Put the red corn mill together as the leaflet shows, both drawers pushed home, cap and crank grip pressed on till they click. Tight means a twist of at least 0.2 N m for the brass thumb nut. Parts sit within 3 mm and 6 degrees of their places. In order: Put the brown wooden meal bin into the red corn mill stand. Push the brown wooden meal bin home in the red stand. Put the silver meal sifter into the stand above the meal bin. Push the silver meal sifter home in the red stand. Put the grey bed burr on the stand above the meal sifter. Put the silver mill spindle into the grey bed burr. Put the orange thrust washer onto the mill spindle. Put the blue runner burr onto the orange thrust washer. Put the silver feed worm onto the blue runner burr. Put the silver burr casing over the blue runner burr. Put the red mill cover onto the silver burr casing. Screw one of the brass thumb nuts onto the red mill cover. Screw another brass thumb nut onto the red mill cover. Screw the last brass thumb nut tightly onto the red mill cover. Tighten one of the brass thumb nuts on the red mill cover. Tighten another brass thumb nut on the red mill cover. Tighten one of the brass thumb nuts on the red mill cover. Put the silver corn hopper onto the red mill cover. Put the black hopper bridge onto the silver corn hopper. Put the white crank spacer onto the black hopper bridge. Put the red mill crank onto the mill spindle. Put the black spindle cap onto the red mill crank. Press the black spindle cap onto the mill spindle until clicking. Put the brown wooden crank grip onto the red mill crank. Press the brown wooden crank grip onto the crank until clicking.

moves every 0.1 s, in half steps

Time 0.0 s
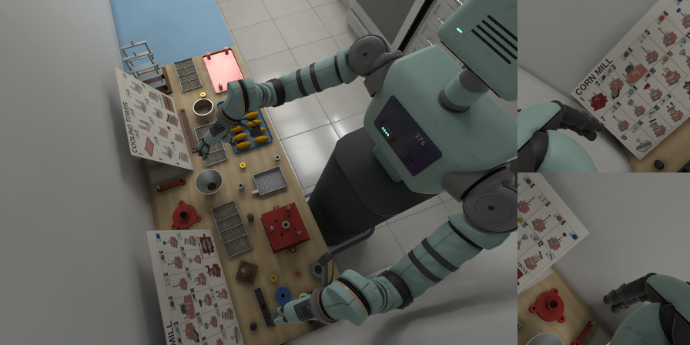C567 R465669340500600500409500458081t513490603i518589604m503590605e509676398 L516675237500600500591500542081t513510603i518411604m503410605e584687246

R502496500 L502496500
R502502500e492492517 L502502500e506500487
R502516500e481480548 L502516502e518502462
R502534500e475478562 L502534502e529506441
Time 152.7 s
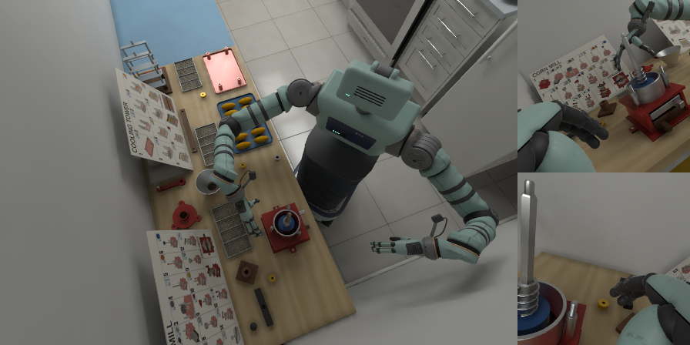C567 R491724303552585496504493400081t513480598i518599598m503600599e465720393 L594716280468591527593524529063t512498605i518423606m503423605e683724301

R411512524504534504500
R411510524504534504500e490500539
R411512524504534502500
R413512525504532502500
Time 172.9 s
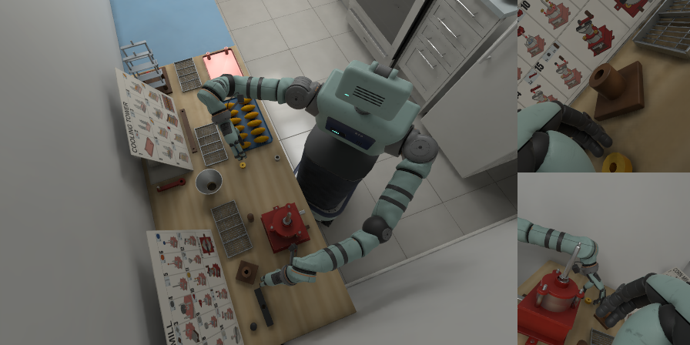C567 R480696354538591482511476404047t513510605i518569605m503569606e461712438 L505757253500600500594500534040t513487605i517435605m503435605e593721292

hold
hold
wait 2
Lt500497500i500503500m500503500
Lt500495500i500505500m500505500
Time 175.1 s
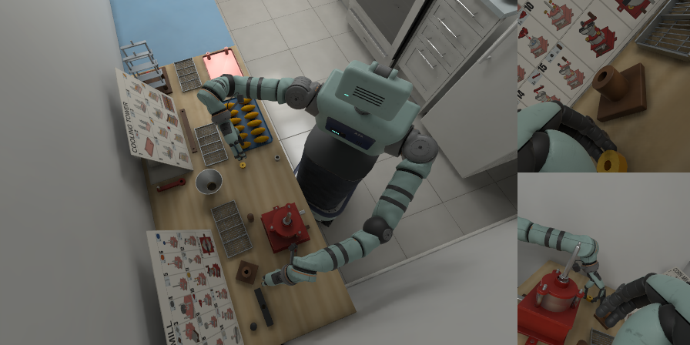C567 R480696354538591482511476404047t513510605i518569605m503569606e461712438 L505754254500600500593500536020t513477605i518445605m504445606e594720291

L523470507500492500500
L539466510500486502500
L555460514500480502500
L568452518502474500500t500489497
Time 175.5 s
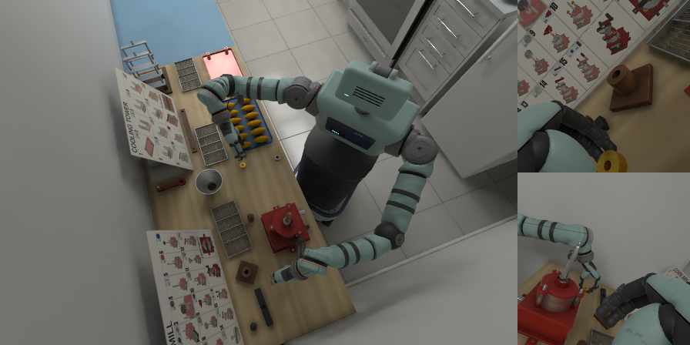C567 R480696354538591482511476404047t513510605i518569605m503569606e461712438 L515747256499600499588501547020t513477605i518445605m504445605e603722287

L576444523502470498500i499505499
L573440530500468498500
L562438541500466500500
L545438551502466500500
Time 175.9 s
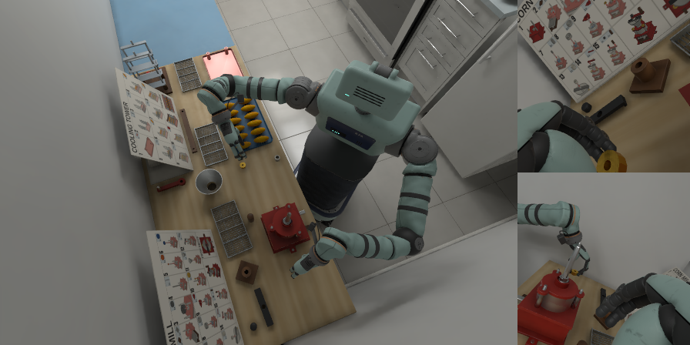C567 R480696354538591482511476404047t513510605i518569605m503569606e461712438 L529734264499600499574501568020t513477605i517445605m504445606e615719282

L530438560502466498500
L512438572502466498500
L499440578502466498500
L494444576500470498500
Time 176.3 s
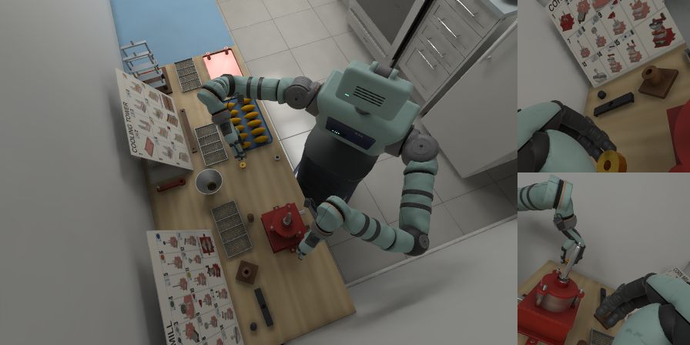C567 R480696354538591482511476404047t513510605i518569605m503569606e461712438 L530722279500600500554500584020t513477605i517445605m504445606e612707281

L491452565500474498500
L494464550502480500500
L498476534502488500500
L500494522502492500500
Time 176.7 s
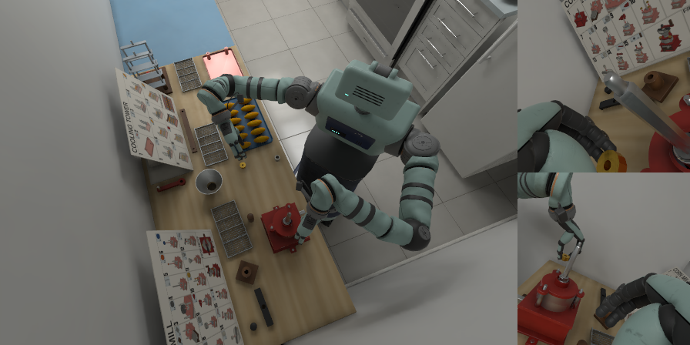C567 R480696354538591482511476404047t513510605i518569605m503569606e461712438 L529716289500600500543500591020t513477605i517445605m504445606e606693283

L500508514
L501520508500498500500
L502524502
L504514500
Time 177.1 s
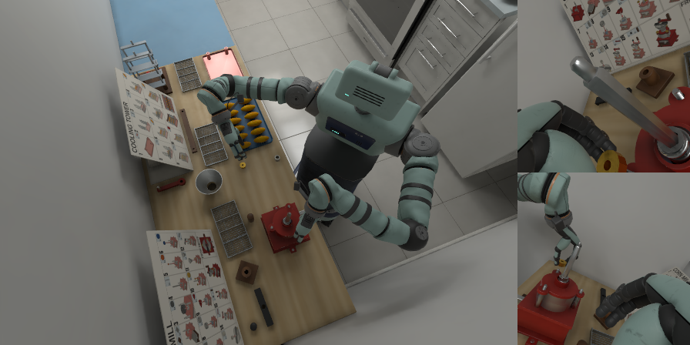C567 R480696354538591482511476404047t513510605i518569605m503569606e461712438 L528720290500600500541500591020t513477605i517445605m504445606e605694283

L504504502
hold
hold
L504502500
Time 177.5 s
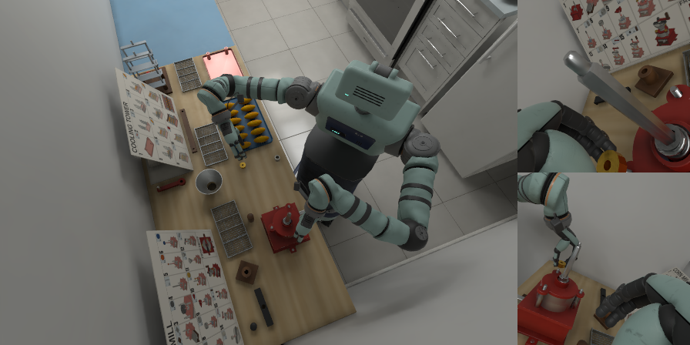C567 R480696354538591482511476404047t513510605i518569605m503569606e461712438 L528721290500600500541500591020t513477605i517445605m504445606e605694283

L504508500
L502508500
L502506500
L504506502
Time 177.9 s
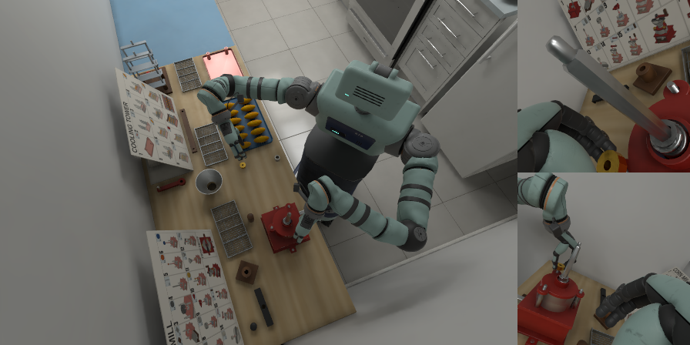C567 R480696354538591482511476404047t513510605i518569605m503569606e461712438 L528724290500600500541500591020t513477605i517445605m504445606e605696283

L504506502
L504504500
hold
hold
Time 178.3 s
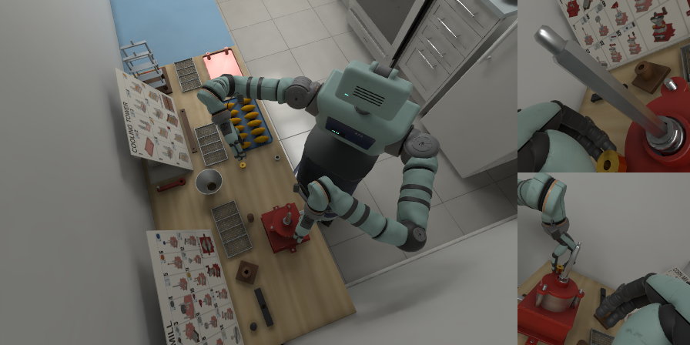C567 R480696354538591482511476404047t513510605i518569605m503569606e461712438 L528725290500600500541500591019t513476605i517445605m504444606e606697282

L502496500500544500500t501488496i500507498m500506498e515560496
L502496500500588500500t501487496
L504496498500600502500m500507498
L504496500500594502500m500506498e523576507
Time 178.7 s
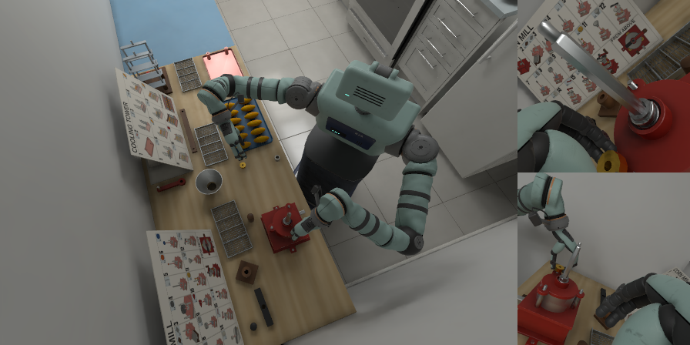C567 R480696354538591482511476404047t513510605i518569605m503569606e461712438 L529725290500600500586500551019t514477605i518445605m503445605e611712282

L502496500500558502500
L502496500500520500500
hold
hold
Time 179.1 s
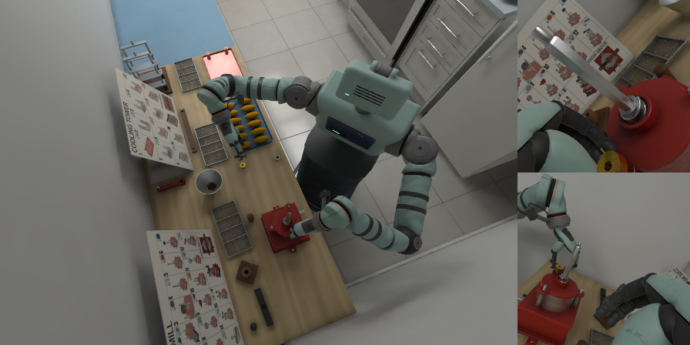C567 R480696354538591482511476404047t513510605i518569605m503569606e461712438 L529725290500600500593500536019t515477605i518446605m503446605e613717282

L498496498t499489497i500505499m500503499
L496496498t499496499i500502499m500501499
L492496495t500499500i500499500m500499500
L489496491t500500499i500497500m500498500
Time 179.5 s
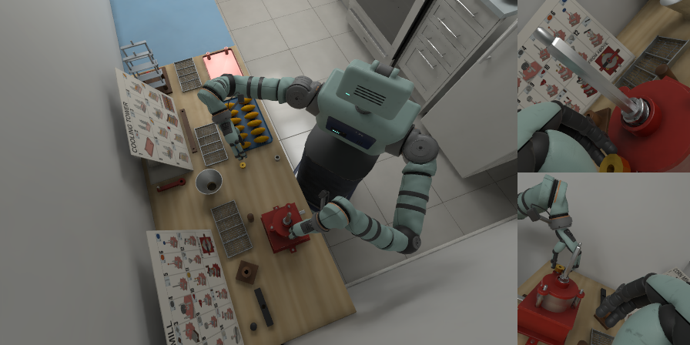C567 R480696354538591482511476404047t513510605i518569605m503569606e461712438 L527724290500600500594500535024t515483605i518446604m503446605e612717283

L490498483t500499500i500496501m500496501
L492498477t499497499i500496500m500496500
L490498477t497496499i500494500m500493500
R502498500 L486500480t496492499i500495500m500494500
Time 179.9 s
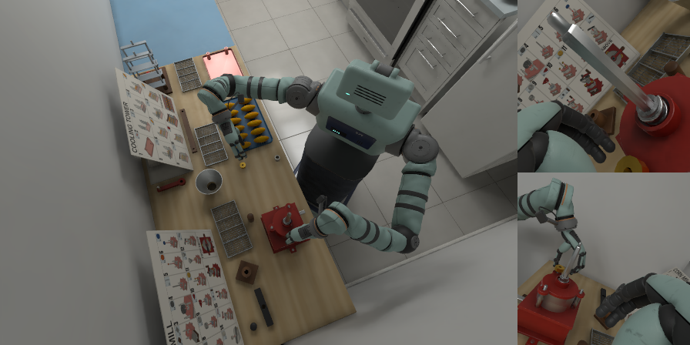C567 R480696354538591482511476404047t513510605i518569605m503569606e461712438 L525724285500600500593499536040t514493605i518441605m503440605e610717283

L479498490t497489498
L476496501t499488499
L481496512t502488499i500499501
L486496521t504491499
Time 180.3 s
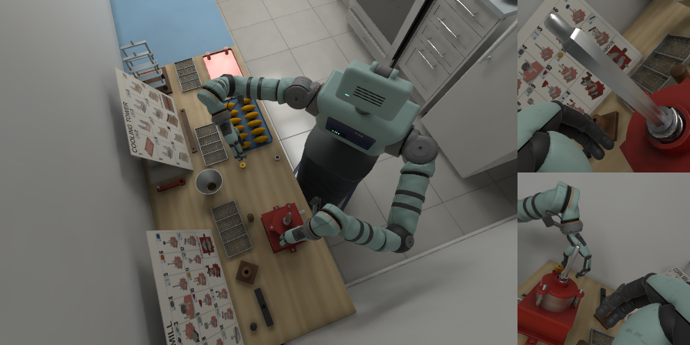C567 R480696354538591482511476404047t513510605i518569605m503569606e461712438 L521725285500600500594499535031t508481603i518438605m503438605e607717284

L493496525t506495500i500499500
L501498526t506499500
L510498523t506503501
L518498518t505506501
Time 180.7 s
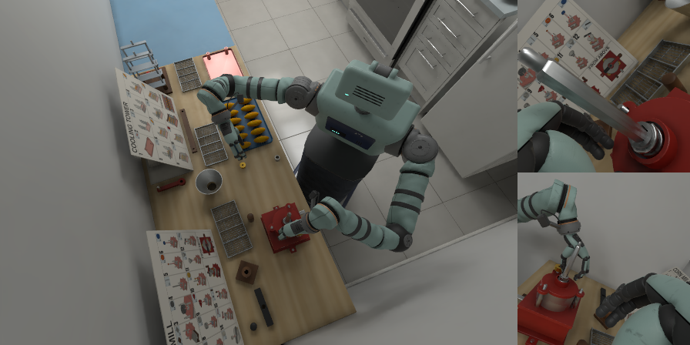C567 R480696354538591482511476404047t513510605i518569605m503569606e461712438 L520725290500600500594500535025t514475603i518437605m503437605e606716284

L525498511t503508502
L528498503t501510502e516512498
L525498493t498512502
L522500482500500500500t496511501
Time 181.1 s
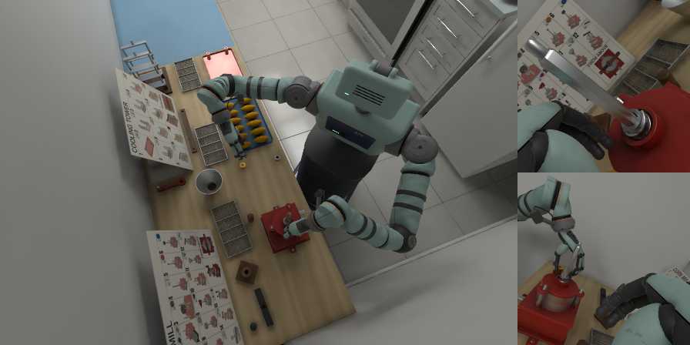C567 R480696355538591482511476404047t513510605i518569605m503569606e461712438 L525724290500600500593500535033t520482604i518437605m503437605e609717284

L515500477t493509501
L505500474t492505500
L495498475t491500500
L488498483t492495500
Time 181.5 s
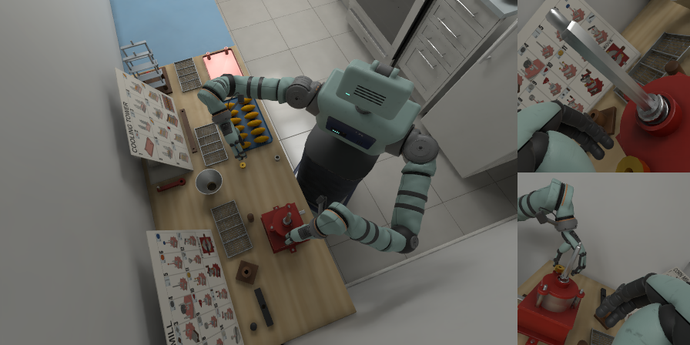C567 R480696354538591482511476404047t513510605i518569605m503569606e461712438 L525725285500600500593500536044t513494605i518437605m503437605e610718283

L481498492t494492500
L480498500t498490499
L481496510t502491499
L486496519t504492499
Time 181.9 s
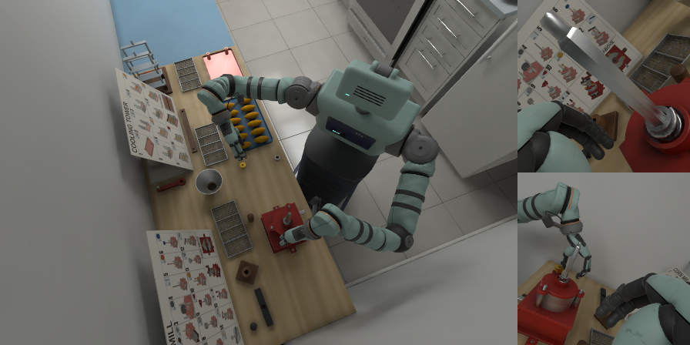C567 R480696354538591482511476404047t513510605i518569605m503569606e461712438 L521725285500600500594500535035t505485604i518437605m503437605e607717284

L493496523t507494500
L501496528t509497501
L509498527t509501501
L520498520t508506502
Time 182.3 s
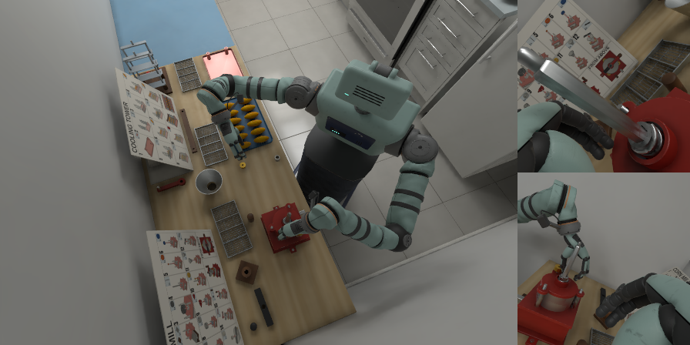C567 R480696354538591482511476404047t513510605i518569605m503569606e461712439 L520725290500600500594500535025t513475603i518437605m503437605e605717285

L527500511t506509502
L528500501t503510502
L525498491t499511501
L522498484t496510501
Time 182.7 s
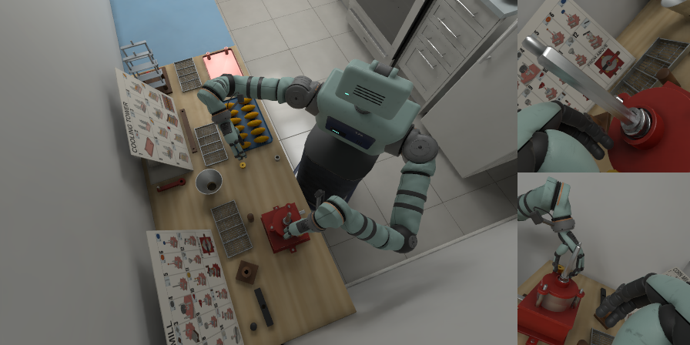C567 R480696354538591482511476404047t513510605i518569605m503569606e461712438 L525725290500600500593500536034t521484605i518437605m503437605e609717283

L515498477
L505498474t493504500e500510502
L496498477t492499500
L488500483t492495499
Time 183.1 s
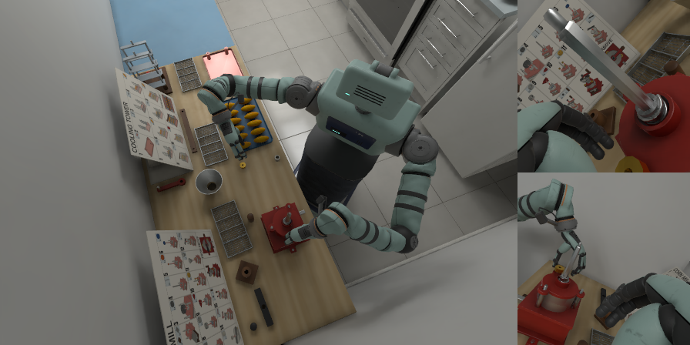C567 R480696354538591482511476404047t513510605i518569605m503569606e461712438 L525725285500600500593500536045t515495605i518437605m503437605e610718283

L481498490t493491499
L478498500t496489499
L481496510t500488499
L486496519t503489500
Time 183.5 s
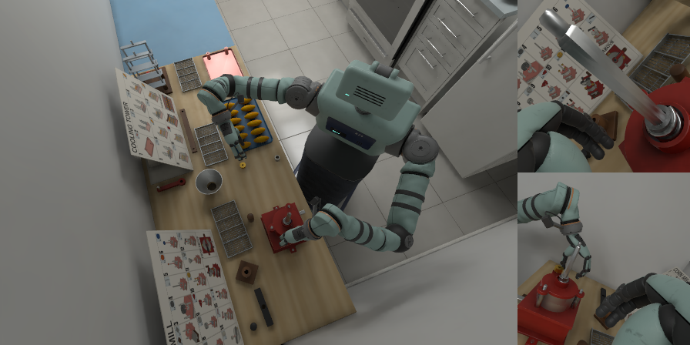C567 R480696354538591482511476404047t513510605i518569605m503569606e461712438 L521725285500600500594500535036t505486603i518437605m503437605e607718284

L491496523t507491500
L499498528t509495501
L511498525t509500501
L520498520t508504501
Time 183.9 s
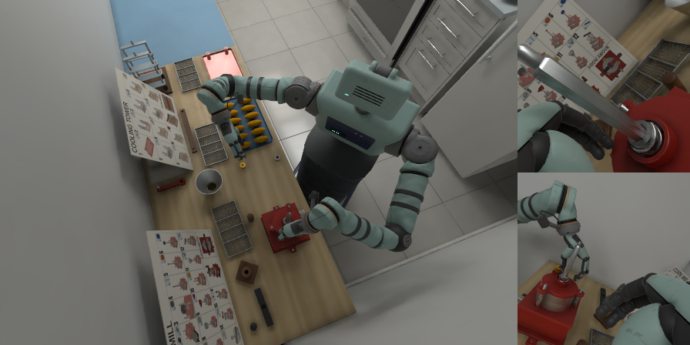C567 R480696354538591482511476404047t513510605i518569605m503569606e461712438 L520725290500600500594500535024t512474603i518437605m503437605e606717285

L525498511t506508502
L530500503t503510502
L536500498t500512502
L539498494t496512501
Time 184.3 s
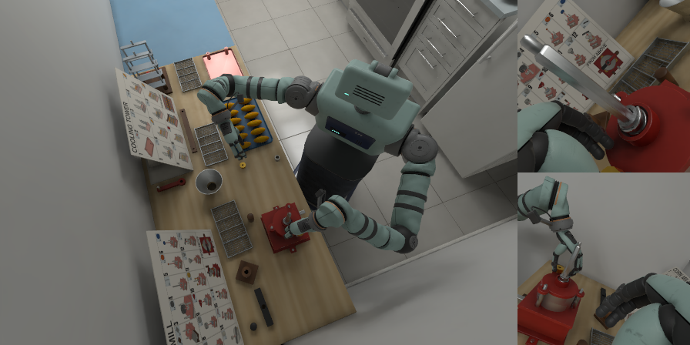C567 R480696354538591482511476404047t513510605i518569605m503569606e461712438 L526725291500600500593500535033t519482605i518437605m503437605e610718283

L527498495t495509500
Lt495503500
L502496502t497498500
hold
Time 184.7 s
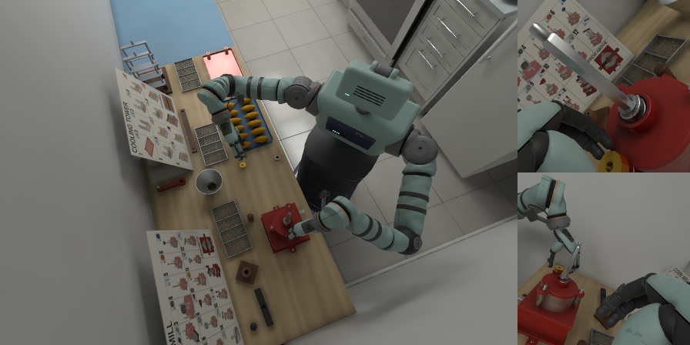C567 R480696354538591482511476404047t513510605i518569605m503569606e461712438 L528725290500600500593500536037t513486605i518437605m503437605e613718282

Lt499497500
L498498496
L493498491e485510506
L492498483
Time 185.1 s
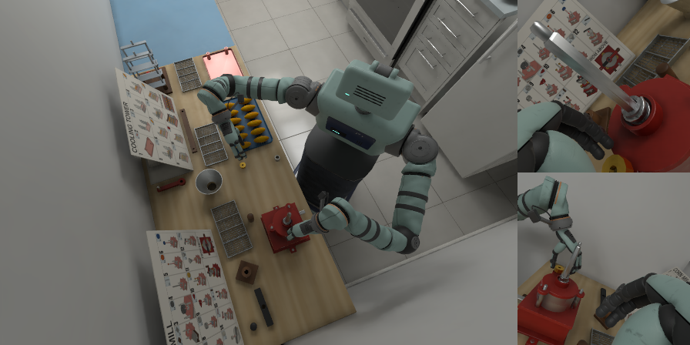C567 R480696354538591482511476404047t513510605i518569605m503569606e461712438 L527725289500600500594500535037t513486605i518437605m503437605e612718283

L495498475
L490498477t500496499
L486498482t500494499
L479498492t501493499
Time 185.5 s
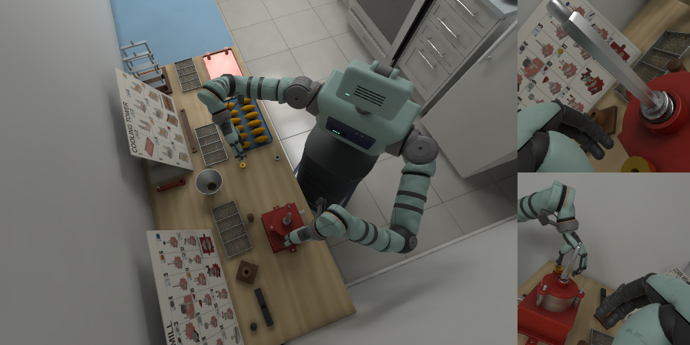C567 R480696354538591482511476404047t513510605i518569605m503569606e461712438 L524725284500600500594499535038t511488604i518437605m503437605e610719283

L474496499t502492499
L477496511
L481496522t504494500
L491496527t505496500
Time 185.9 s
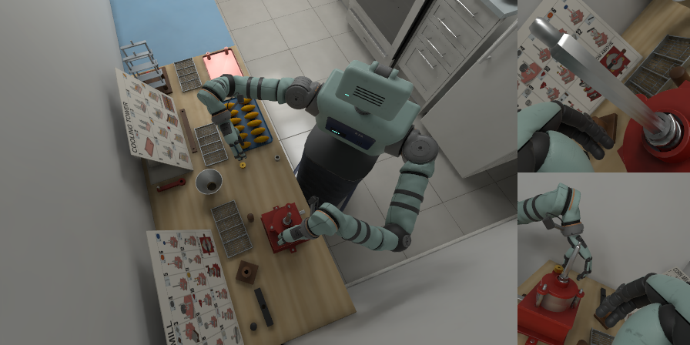C567 R480696354538591482511476404047t513510605i518569605m503569606e461712438 L519725286501600500594499535030t510479603i518437605m503437605e605718285

L503498530t505499501
L513498528t505502501
L522498519t501504501
L527498509t499506501
